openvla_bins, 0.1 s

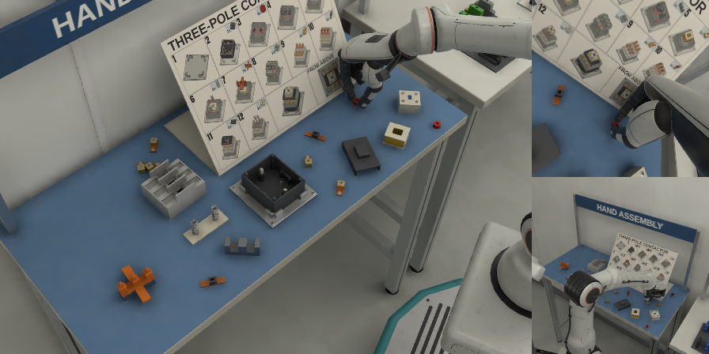R 205 -181 1529, 1 62 78, -68 -57 45, 1, tips 22 50 177, 23 82 178, 9 62 103, -14 57 92, -30 56 83. Base. Camera 1115, 0 -62 -79

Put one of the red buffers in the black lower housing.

128 125 125 128 128 128 1 128 128 128 128 128 128 128 128 128 128 128 128 128 128 128 128 128 128
